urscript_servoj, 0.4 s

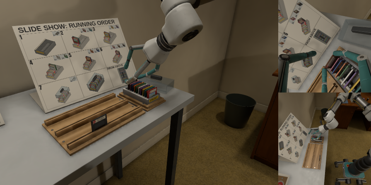R joints 120 56 -122 121 -131 60 83, 630 -224 85, 72 -3 -69, -69 2 -73, 56, tips 0 -34 200, 30 18 200, -30 17 199. Torso joints 302. Base. Camera 153 262 350, 60 -67 -45, -75 -67 0
servoj([2.0946, 0.9704, -2.1258, 2.1171, -2.2947, 1.0453, 1.4473])
rq_move(173)
set_thumb([0.000, -0.034, 0.200])
set_index([0.030, 0.018, 0.200])
set_middle([-0.030, 0.017, 0.199])
set_torso([0.302])
set_base([0.000, 0.000, 0.0000])

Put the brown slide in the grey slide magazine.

servoj([2.0566, 0.9656, -2.1248, 2.1155, -2.3369, 1.0417, 1.4732])
rq_move(195)
set_thumb([0.000, -0.035, 0.199])
set_index([0.026, 0.017, 0.199])
set_middle([-0.027, 0.017, 0.199])
